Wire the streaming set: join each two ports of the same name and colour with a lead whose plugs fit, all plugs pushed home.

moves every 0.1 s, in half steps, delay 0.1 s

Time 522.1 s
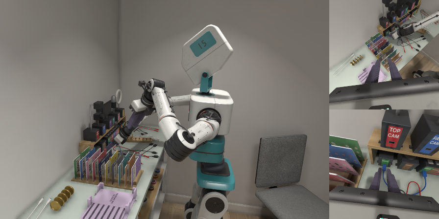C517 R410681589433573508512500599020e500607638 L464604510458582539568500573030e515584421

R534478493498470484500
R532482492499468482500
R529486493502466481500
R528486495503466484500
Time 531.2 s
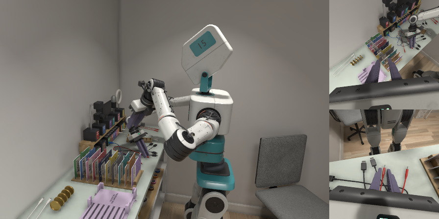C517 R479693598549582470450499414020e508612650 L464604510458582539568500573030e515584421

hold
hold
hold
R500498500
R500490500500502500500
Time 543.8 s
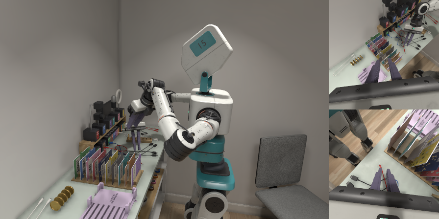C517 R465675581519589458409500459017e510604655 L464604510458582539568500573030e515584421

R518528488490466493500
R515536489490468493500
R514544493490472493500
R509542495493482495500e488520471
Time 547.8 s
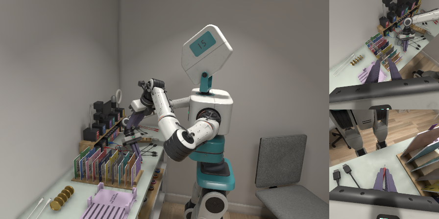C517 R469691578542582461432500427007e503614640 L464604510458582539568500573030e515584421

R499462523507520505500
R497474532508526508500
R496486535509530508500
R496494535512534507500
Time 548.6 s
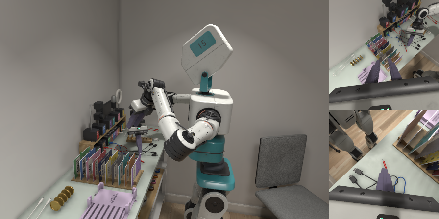C517 R468683590517591461409500459000e514605660 L464604510458582539568500573030e515584421

hold
R500498500500500500510
R502494496498496499500
R502488494496490498518
R504484486494482498500
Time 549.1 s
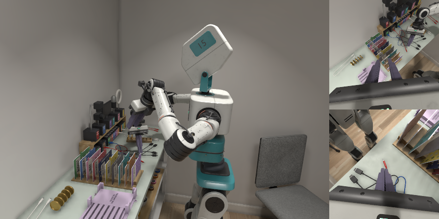C517 R468683590518591462409500458010e514605661 L464604510458582539568500573030e515584421

R506482481493476497500
R508490475492474494500
R509502473492474494500
R510514476492472494500
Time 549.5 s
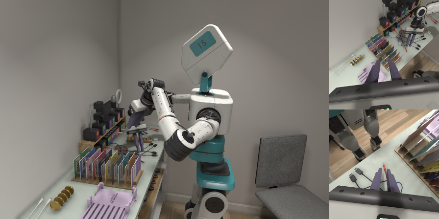C517 R469680586526588461417500444018e511606656 L464604510458582539568500573030e515584421

R508522482492474492500
R507526488492476492500
R505528493494478493500
R503524497495484496500
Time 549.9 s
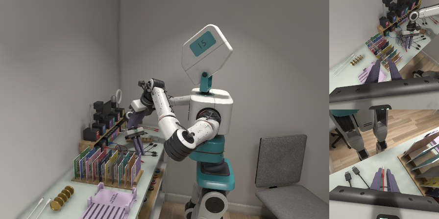C517 R472685582540583462432500427018e505611646 L464604510458582539568500573030e515584421

R503518499499492497500
R500510500500496500500
hold
R500500500
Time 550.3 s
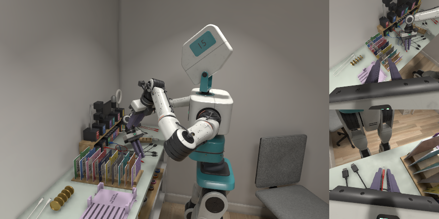C517 R472688581544582464437500423018e504613643 L464604510458582539568500573030e515584421

hold
hold
R499504502500498500500
R499510502500496500500
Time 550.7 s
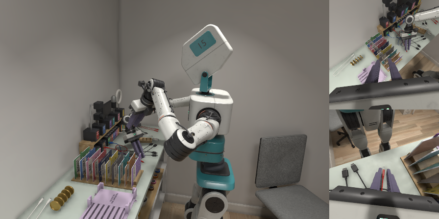C517 R472688581544582464437500423018e504613643 L464604510458582539568500573030e515584421

R500512500500496500500
R500510500500496500500
R500510500
R500508500
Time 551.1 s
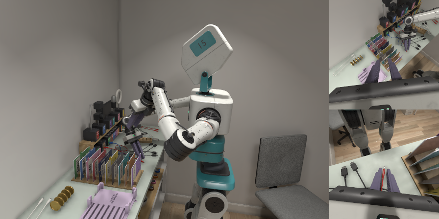C517 R472690582545582465439500421018e504614641 L464604510458582539568500573030e515584421

R500508500
R500506500
R500506500e495498496
R500506500e495498496
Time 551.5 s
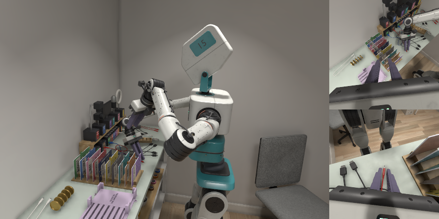C517 R472692582545582465439500421018e504615641 L464604510458582539568500573030e515584421

R500506500e500500500
R502508501
R500508500
R500510500
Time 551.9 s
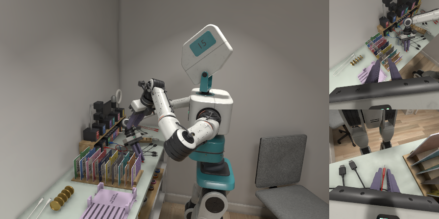C517 R472693582545582465439500421018e504614641 L464604510458582539568500573030e515584421

R500500500
hold
hold
hold
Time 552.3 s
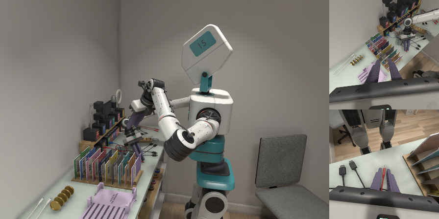C517 R472693582545582465439500421018e504614640 L463604510458582539568500573030e515584421

hold
hold
R500500500500500500482
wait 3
R500498500
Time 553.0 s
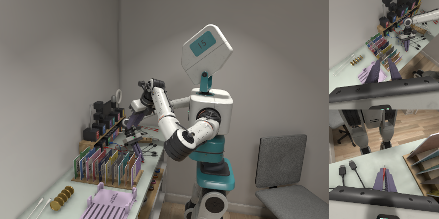C517 R472693582545582465439500421007e504614641 L464604510458582539568500573030e515584421

R499492502
R498482504500502500500
R498468510504508502500
R497460516505514504500
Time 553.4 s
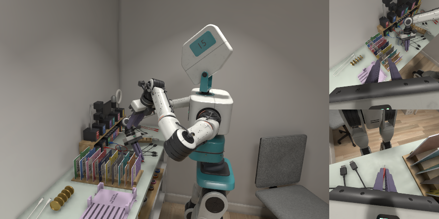C517 R472691582545582465439500421007e504614642 L464604510458582539568500573030e515584421

R494468524508522508500
R494480530509528508500
R491488531509532508500
R491496531509532508500e530480546
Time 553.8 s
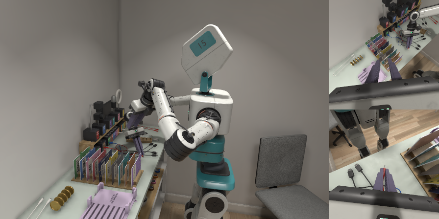C517 R471684587535586463427501432007e508609652 L464604510458582539568500573030e515584421

R491500531511532509500
R490500533512534507500
R492502534511534505500
R491504535511532505500
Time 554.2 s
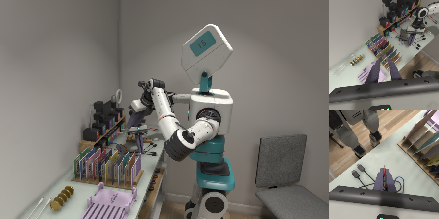C517 R469684594519591464412500453007e515605661 L464604510458582539568500573030e515584421

R489504535511532505500
R488504534512534503500
R488504534512534503500
R489504536510534502500
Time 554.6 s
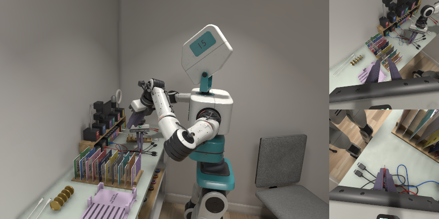C517 R466685601508595468403500477007e520603666 L464604510458582539568500573030e515584421

R488504534509536499500e511488511
R485506535509536499500e511486511
R485506535509534499500
R484504532506534501500
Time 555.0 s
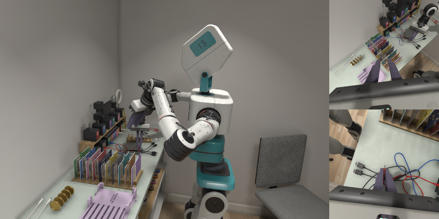C517 R463686609499597474400500504007e523601669 L464604510458582539568500573030e515584421

R482504532504536500500
R482504532503536499500
R478504532503536499500
R477504529502536501500
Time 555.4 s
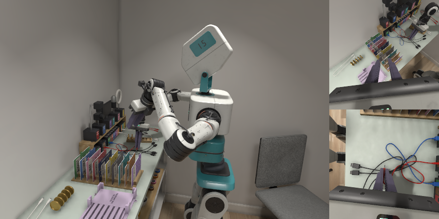C517 R459687617493598479406500534007e525601671 L464604510458582539568500573030e515584421

R477502527499536502500
R475500528497536501500
R473498528497536503500
R473498523497536503500e505492504
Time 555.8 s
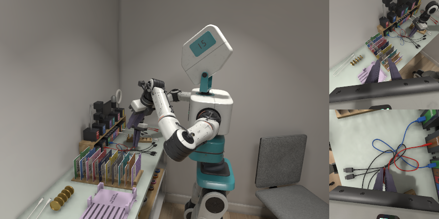C517 R454687623488597481417500556007e526601671 L464604510458582539568500573030e515584421

R473496523496534505500
R469494522495534507500
R471494522495534507500
R471492522496534509500
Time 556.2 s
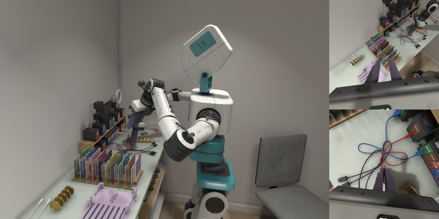C517 R448686628479596482435500576007e527600672 L464604510458582539568500573030e515584421

R469488522496534509500
R470486520493534510500
R470486520495534511500
R471488518497534512500
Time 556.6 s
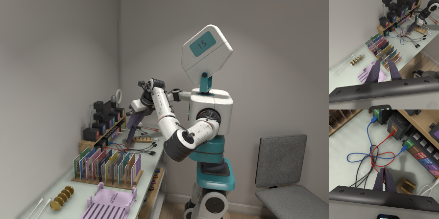C517 R441684633467593486460500592007e529601673 L464604510458582539568500573030e515584421

R469486517496534514500
R470488520496534514500
R470490520498532514500
R468494519498532514500e495502496
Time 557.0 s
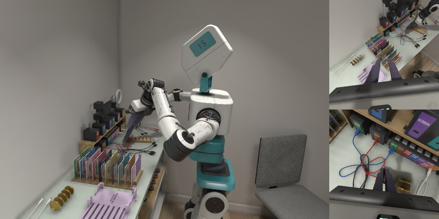C517 R434681637456589494485500599007e529601673 L464604510458582539568500573030e515584421

R466500518500532515500e487506490
R464508517500532515500e482514486
R459522515501528513500e475522478
R451532514501520509500e467524471
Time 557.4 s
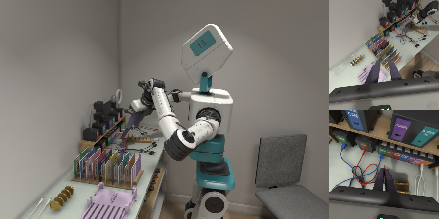C517 R427681641447585504506500600007e527603672 L464604510458582539568500573030e515584421

R455530509501512507500
R467524506
R481512503
R493502501500500500500
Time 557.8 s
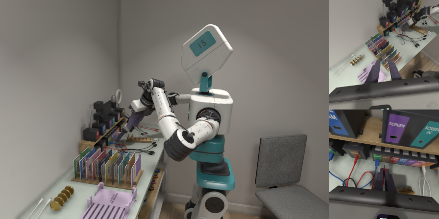C517 R418688643443582510517500599007e521607666 L463604510458582539568500573030e515584421

R500500500
hold
hold
R495500502
R488500503
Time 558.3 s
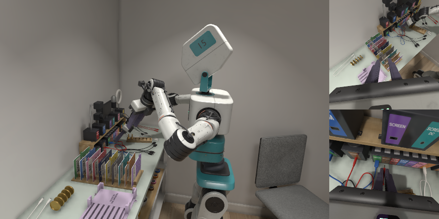C517 R417688643443582510517500599007e520608665 L464604510458582539568500573030e515584421

R481500503
R479500504499500502500
R481500505
R483500504
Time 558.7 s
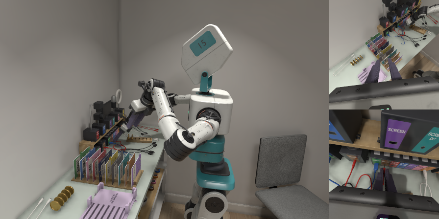C517 R414688644443582510517500599007e518608663 L464604510458582539568500573030e515584421

R481498503499498502500
R477496503500498504500
R474494504501500507500
R470492504501500509500
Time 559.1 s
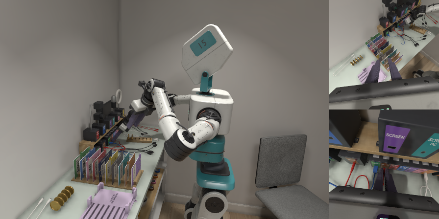C517 R411688644443582509516500599007e516609661 L464604510458582539568500573030e515584421

R467490506501498509500
R467488506
R474490504
R486494503502502505500
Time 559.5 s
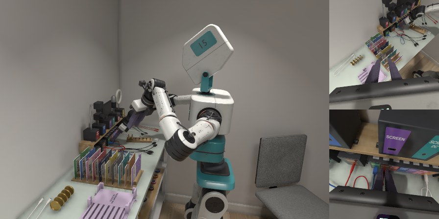C517 R410688644443582508515501599007e516609660 L464604510458582539568500573030e515584421

R496496500501502503500
R504500500500500500500
R507500499498500499500
hold
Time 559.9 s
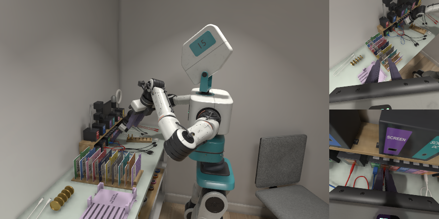C517 R410688644443582509516500599007e516609661 L463604510458582539568500573030e515584421

hold
R503500499500500500510
R500498500500500500507
R507490499e501486507
